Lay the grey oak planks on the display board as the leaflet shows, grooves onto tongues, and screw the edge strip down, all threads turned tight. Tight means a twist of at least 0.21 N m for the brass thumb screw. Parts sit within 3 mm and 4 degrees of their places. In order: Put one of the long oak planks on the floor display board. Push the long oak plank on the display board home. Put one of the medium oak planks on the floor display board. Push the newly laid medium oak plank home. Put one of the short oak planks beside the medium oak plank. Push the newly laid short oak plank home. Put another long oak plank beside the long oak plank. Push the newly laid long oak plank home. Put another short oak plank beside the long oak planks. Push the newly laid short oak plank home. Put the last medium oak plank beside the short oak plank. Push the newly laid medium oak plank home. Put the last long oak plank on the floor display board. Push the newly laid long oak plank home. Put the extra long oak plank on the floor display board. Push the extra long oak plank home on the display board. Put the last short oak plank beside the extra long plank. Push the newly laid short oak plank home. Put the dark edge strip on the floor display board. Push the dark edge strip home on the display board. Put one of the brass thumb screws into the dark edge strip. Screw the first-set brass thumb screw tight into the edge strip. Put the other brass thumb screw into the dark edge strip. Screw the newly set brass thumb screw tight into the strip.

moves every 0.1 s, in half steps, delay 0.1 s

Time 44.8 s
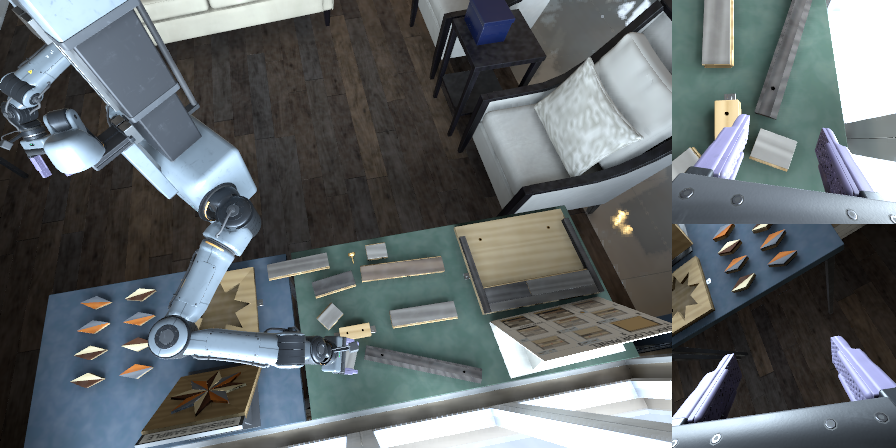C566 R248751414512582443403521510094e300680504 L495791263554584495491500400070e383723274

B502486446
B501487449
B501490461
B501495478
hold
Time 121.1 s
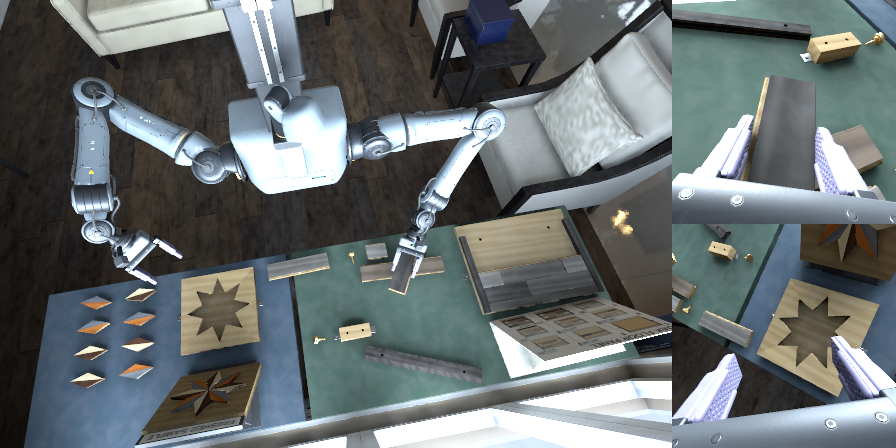C566 R360751327551582473431521431094e324680424 L550814341478562425404500529062e600715431

L594500511500462500500
L592498512500464500500
L593500514500464500500
L594500516499462498500
L594500516499464498500
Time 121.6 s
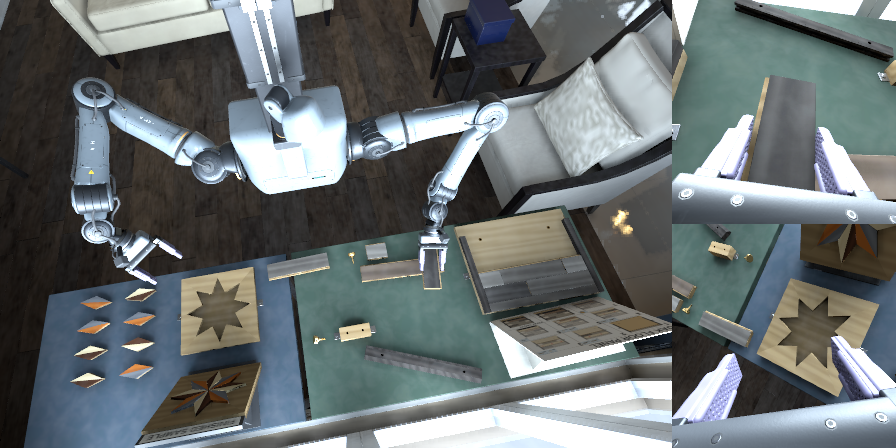C566 R360751327551582473431521431094e324680424 L576814345506562421400500493062e599708432

L594500516500464500500
L593498514500462500500
L594498516500462500500
L594500516500464500500
L593500518500464500500e498494510
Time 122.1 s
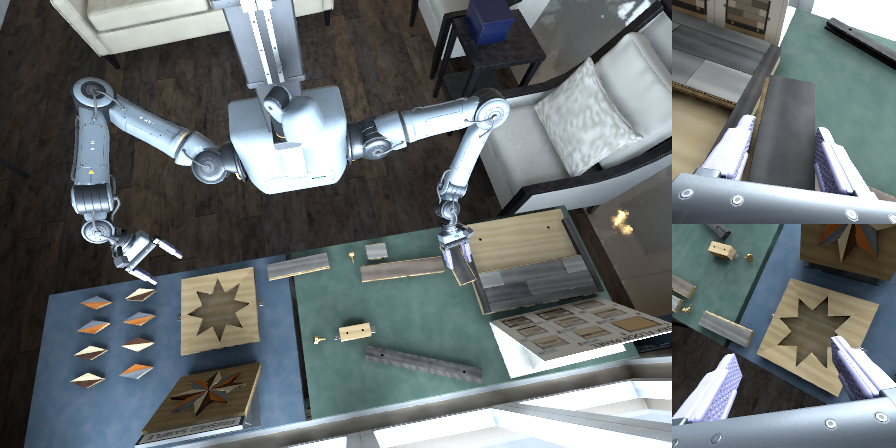C566 R360751327551582473431521431094e324680424 L602814349532562428409499459062e598705432

L593498518499464498500
L593498518501464497500
L593500518502462499500
L592498516500462500500
L591498519500464500500
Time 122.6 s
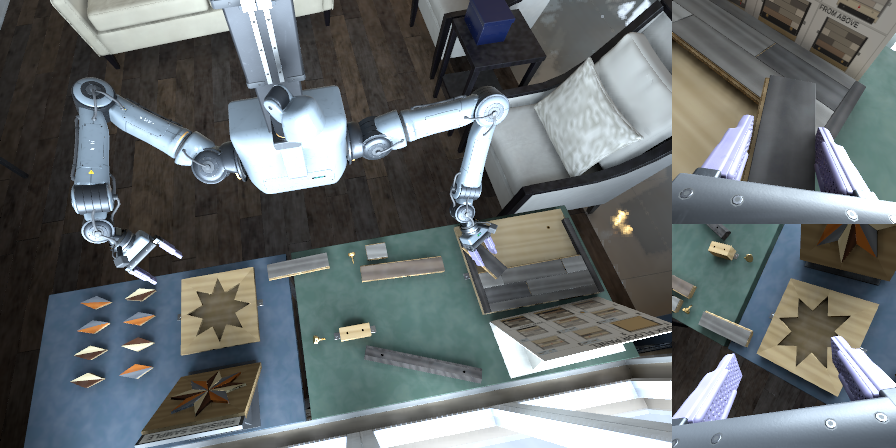C566 R360751327551582473431521431094e324680424 L628814354556561444429500429062e598705434

L589498520500464500500
L590500522500464500500
L589498520500464500500
L589498520502462499500
L589498520502462499500
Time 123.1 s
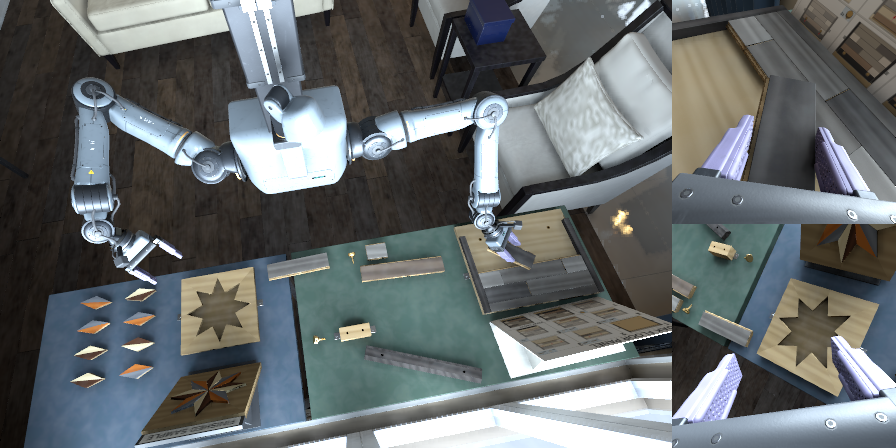C566 R360751327551582473431521431094e324680424 L654814360572561467458500409062e599710433

L587498521500464500500
L587500521500464500500
L587500521500464500500
L586498519500464500500
L586498519502464499500
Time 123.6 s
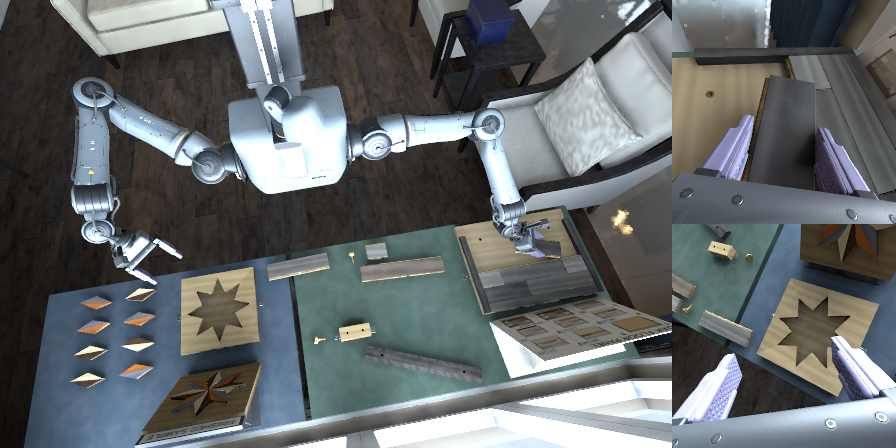C566 R360751327551582473431521431094e324680424 L679814366579561494492499400062e600724428

L583500521502464499500
L570500518500470500500
L552500513500478500500
L528500507502488499500
hold
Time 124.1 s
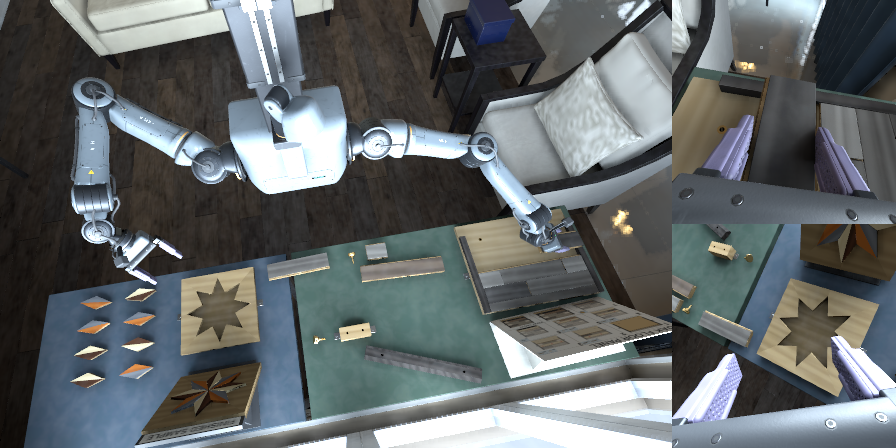C566 R360751327551582473431521431094e324680424 L695814371577562514518500402062e599738418

L501498497
hold
L502504499
L502524499
L502546499
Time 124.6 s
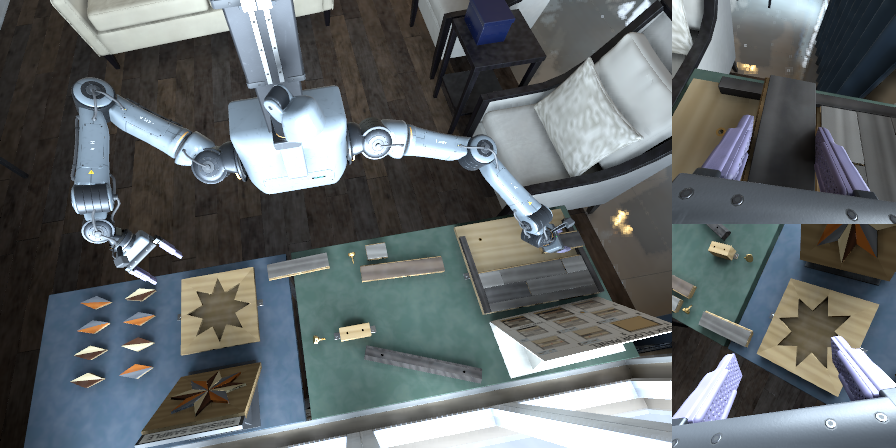C566 R360751327551582473431521431094e324680424 L696816371578562514517500402062e598740417

L499554498
L500548500
L507528501
L512510501
L509502500
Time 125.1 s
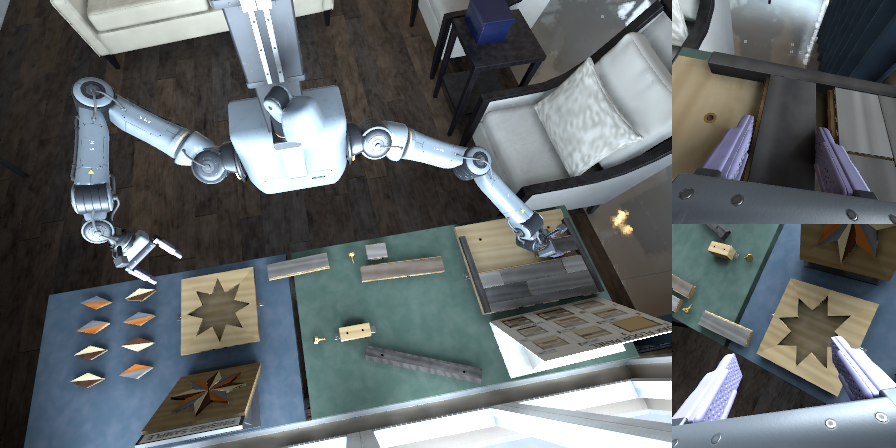C566 R360751327551582473431520431094e324680424 L696826371578562514518500402062e596746412

hold
hold
L510502502500500500511
hold
hold
hold
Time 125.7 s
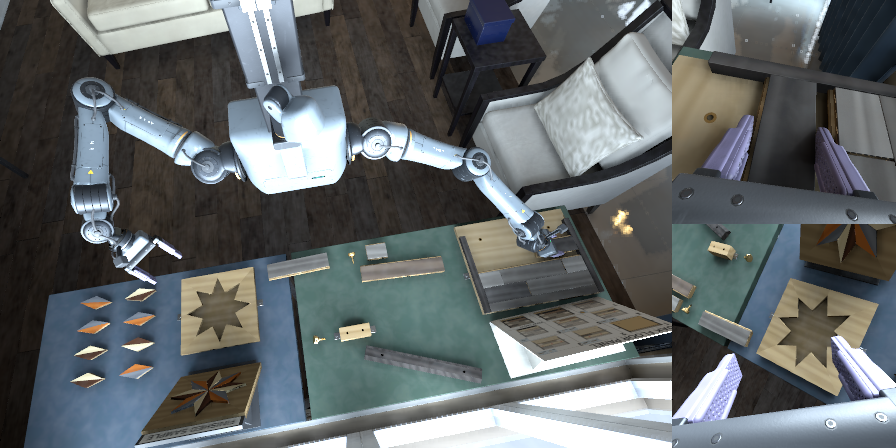C566 R360751327551582473431521431094e324680424 L697826371577562514518501402069e596747412

hold
hold
L497496499
L500476500
L500458504
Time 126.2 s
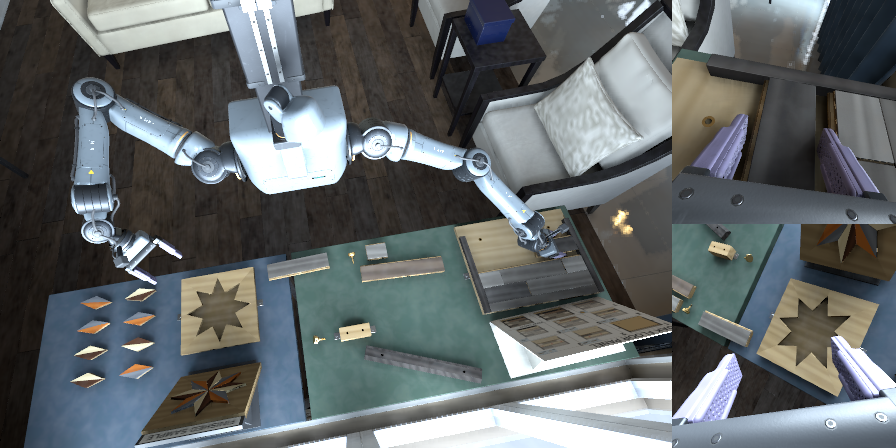C566 R360751327551582473431521431094e324680424 L697824371577562514518501402073e596746412

L493466528
L486484555
L479496583
L476504591
L484518565
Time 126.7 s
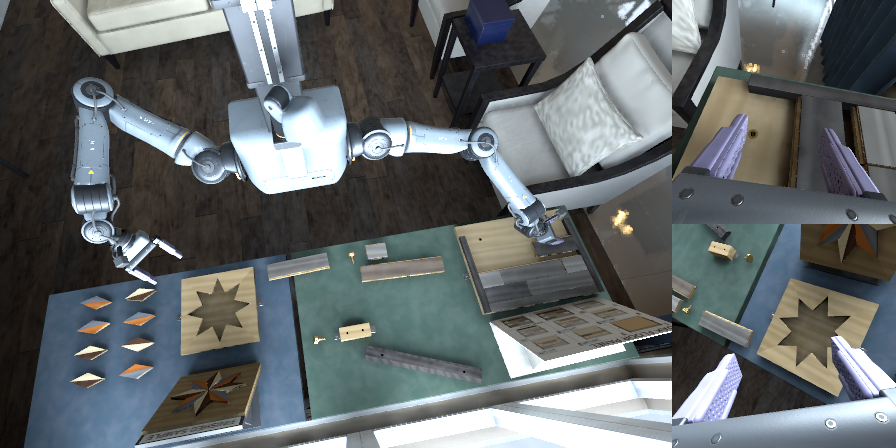C566 R360751327551582473431521431094e324680424 L693820387578561514517500402073e600731426

L493532528498500501500
L495534504
L500524496
L507510481
L509504467
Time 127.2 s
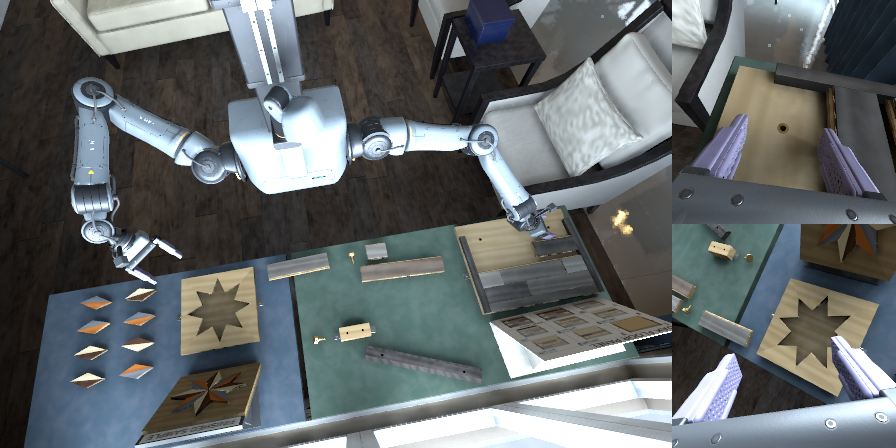C566 R360751327551582473431521431094e324680424 L693826389578562514517500402073e599735425

L508500470
L505500478
L503500488
L503500492
hold
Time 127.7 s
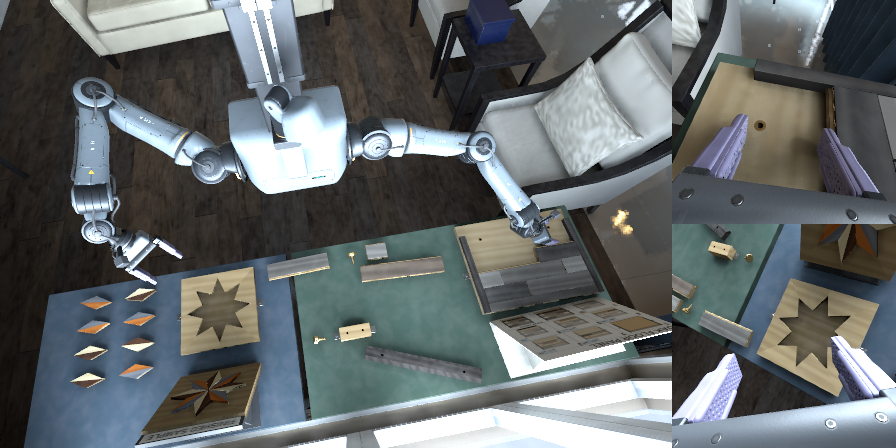C566 R360751327551582473431521431094e324680424 L694826384577562514518500402072e599739422

hold
L500496504
L498488514500500500506
L493458514501502502500
L485432505502504504500
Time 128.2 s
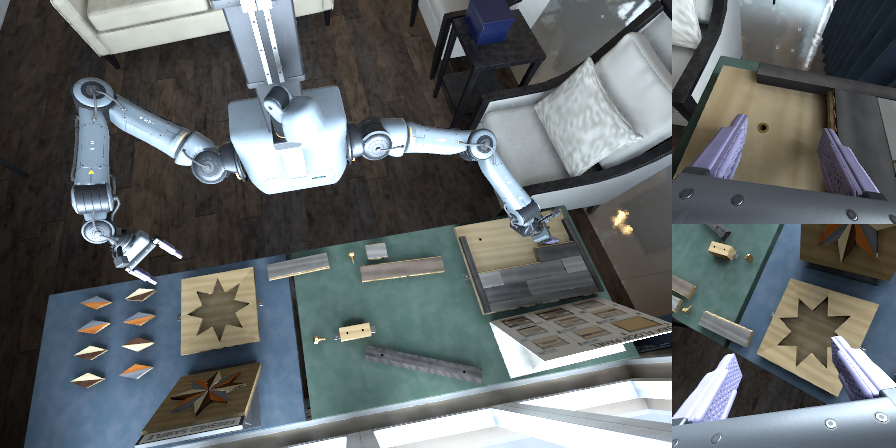C566 R360751327551582473431521431094e324680424 L693822386577562513517500401073e599733425

L463436478504514509500
L439456449508524516500
L421482436509528518500
L414498430507530519500
L409504430508530521500
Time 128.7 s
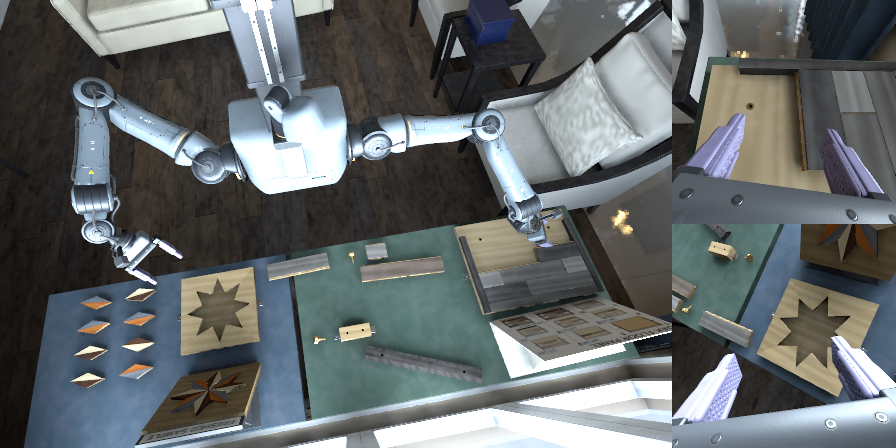C566 R360751327551582473431521431094e324680424 L676812373570571501495507400078e600720429

L409502430509530518500
L408504431506530517500
L404506432503532516500
L404504437505532515500
L406502441504530514500
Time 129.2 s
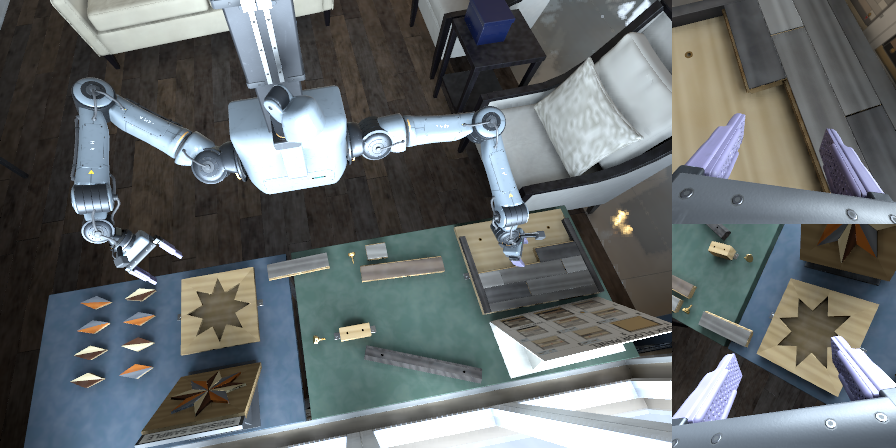C566 R360751327551582473431521431094e324680424 L650813354556582487464510407078e600720429

L404502441501530513500
L402504442501530513500
L401504445501530513500
L400502448501530513500
L399502450501530513500
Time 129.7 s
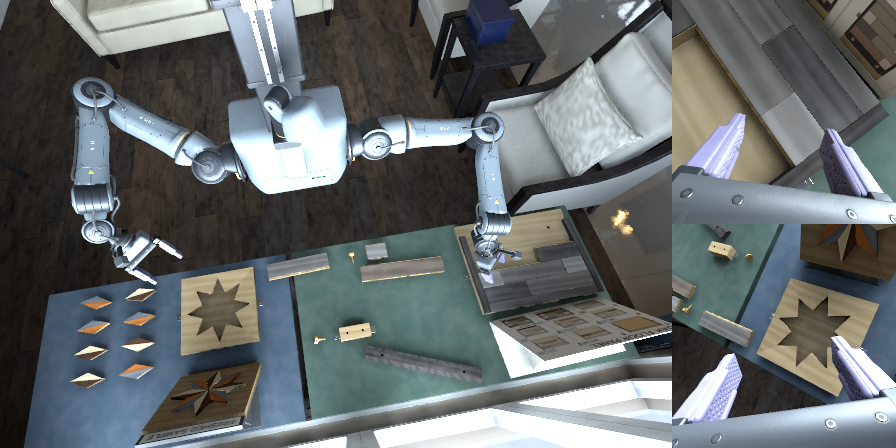C566 R360751327551582473431521431094e324680424 L622814339541588474438506421078e600725426

L398502453501532511500
L396502454500532509500
L395502456500530509500e499526474
L394502459498530510500e496526473
L395500461498532510500
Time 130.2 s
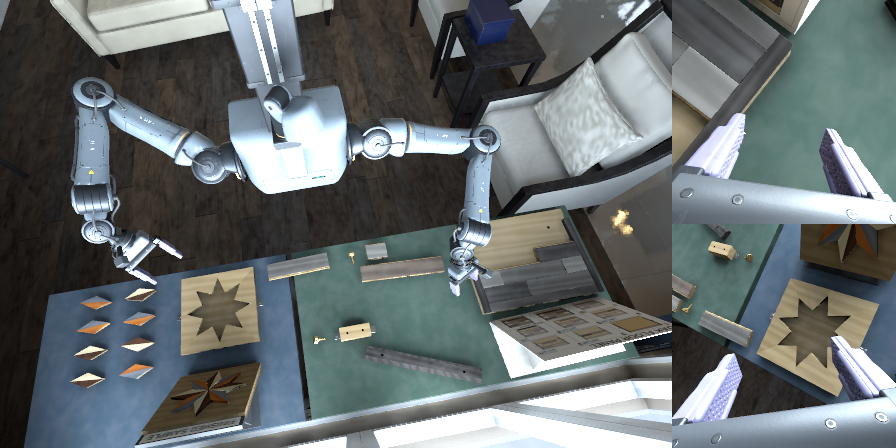C566 R360751327551582473431521431094e324680424 L593814326523590464418499443078e600733419

L394504468497532508500
L392500467497532508500
L391500470497532508500
L390500472494534507500
L389502480494534507500
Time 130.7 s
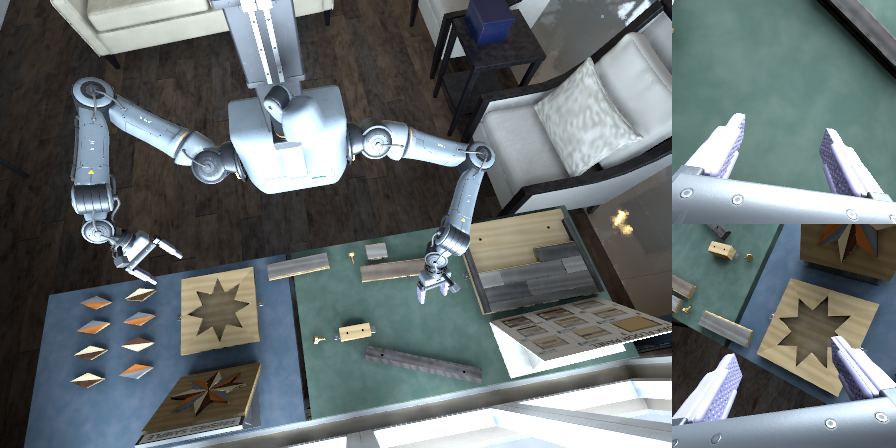C566 R360751327551582473431521431094e324680424 L563814317504590457404491472078e597744411

L389500481494534507500
L387498485493534508500
L388500488493534508500
L387500496493536508500
L388498497492536506500
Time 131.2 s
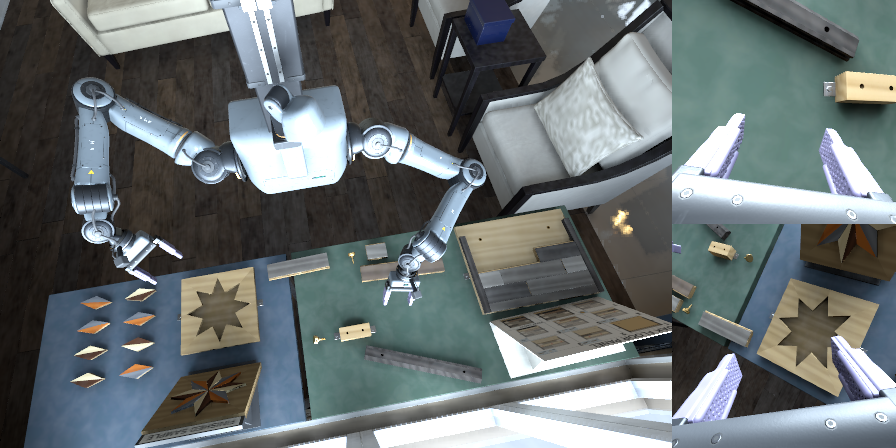C566 R360751327551582473431521431094e324680424 L532814314483587453401484506078e592754402

L390500501492536506500
L392500506492534506500
L395498512490534507500
L397498515489536505500
L400500523489536505500
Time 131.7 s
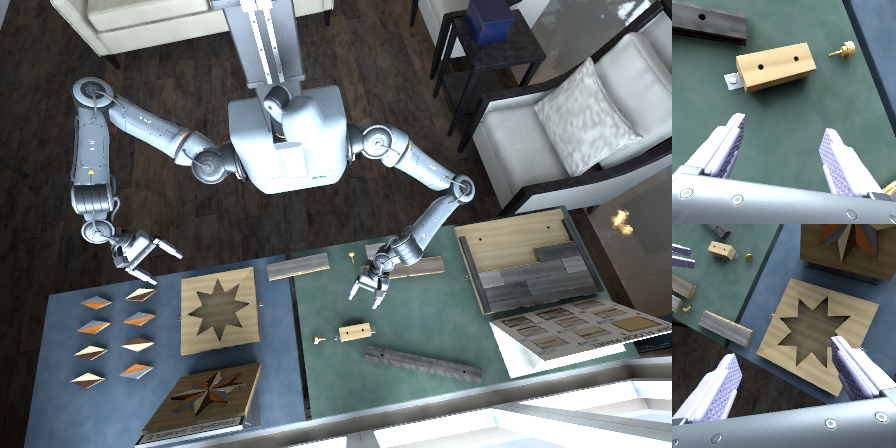C566 R360751327551582473431521431094e324680424 L502814316463581455410482541078e584764395

L402500526487534506500
L405498529487534506500
L410498534487534506500
L413498536487534506500
L417500544487534506500
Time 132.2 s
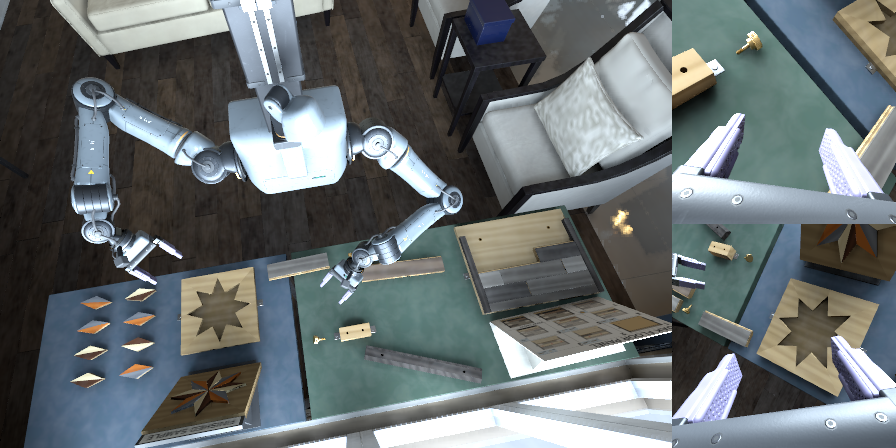C566 R360751327551582473431521431094e324680424 L475814324445574461430484570078e576772391

L420498546487534506500
L426498548487534506500
L430498553487534506500
L432498558487534506500
L438498560485534505500
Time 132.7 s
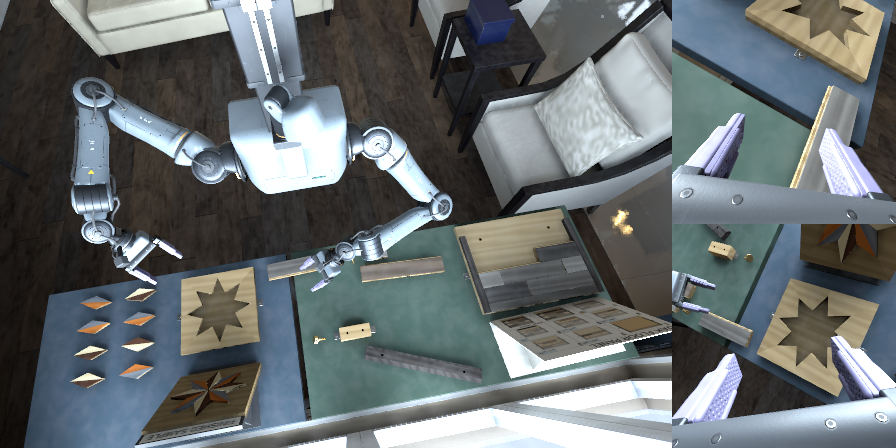C566 R360751327551582473431521431094e324680424 L455814339430567473457492590078e570779391

L442498560485534505500
L455500554489528505500
L469500541492520506500
L484500523495512503500
hold
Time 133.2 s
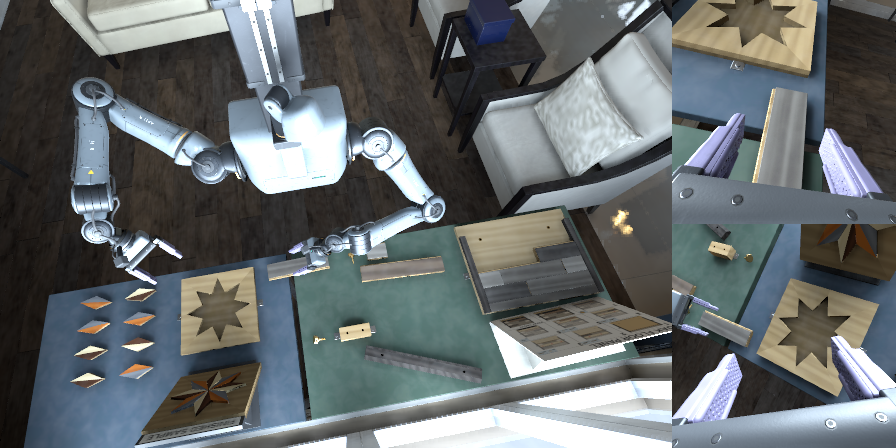C566 R360751327551582473431521431094e324680424 L444813351423561484479500598078e566783391

hold
hold
L503526501
L504552503
L502564504
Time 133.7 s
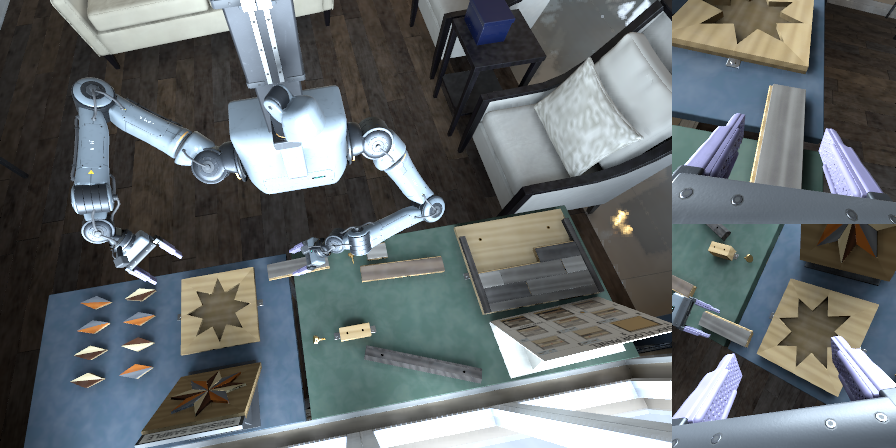C566 R360751327551582473431521431094e324680424 L444819351423562484480500598078e566784394

L502566504500498500500
L503552501
L502534499
L502516499
hold
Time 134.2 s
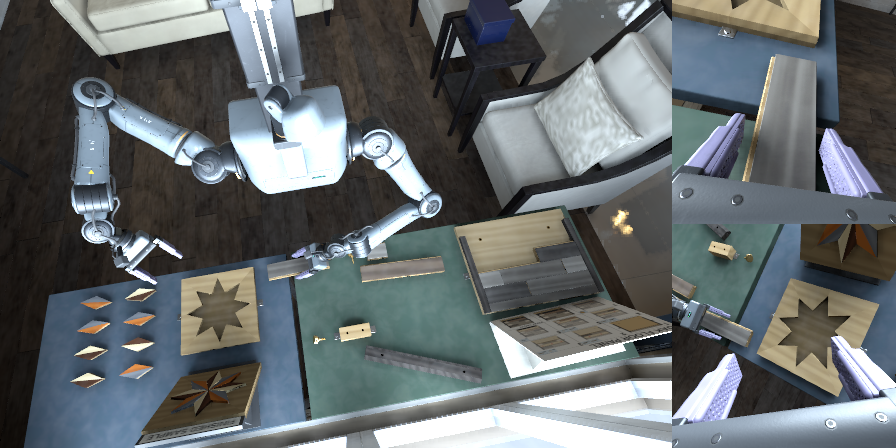C566 R360751327551582473431521431094e324680424 L444831352423562483479500598078e565786399

hold
L500500500500500500460
L500500500500500500460
L500500500500500500460
hold
L500500500500500500460
L500500500500500500460
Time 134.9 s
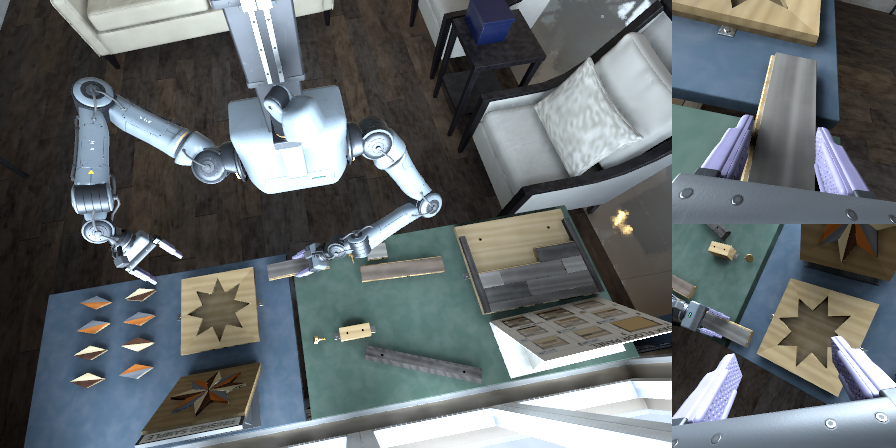C566 R360751327551582473431521431094e324680424 L444831352423561483479500598062e565786399

L500500500500500500490
L500500500500500500490
L500500500500500500490
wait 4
L500474500
L501446497
L511430481500492500500
L524426462500482500500
